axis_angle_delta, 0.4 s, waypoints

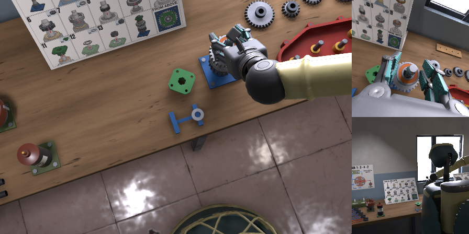R 684 -149 950, 71 0 -70, 1 -100 1, 55. Base. Camera 377 85 1822, 19 -6 -98, -32 -95 0

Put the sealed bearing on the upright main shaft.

position: 0.0 -0.1 -0.8; rotation: 0.91 0.41 0.08 0.2; gripper: 4.6
base: 0.0 0.0 0.0
